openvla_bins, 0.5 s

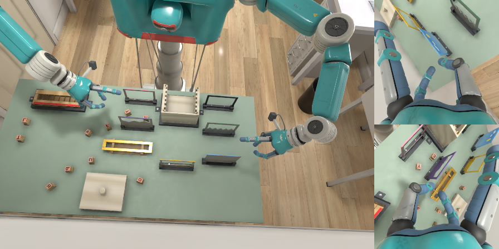R -303 -83 840, 52 40 76, -4 90 -44, 12, tips 0 -13 123, 96 0 109, 0 13 123, -96 0 109. L 244 83 823, -65 32 69, 5 -89 45, 13, tips 0 13 123, 95 0 110, 0 -13 123, -95 0 110. Base. Camera 957, 8 -38 -92

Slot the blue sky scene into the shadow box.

129 133 139 137 131 129 25 128 128 128 128 128 128 128 128 128 128 128 128 128 134 139 139 123 132 27 128 128 128 128 128 128 128 128 128 128 128 128 128 128 128
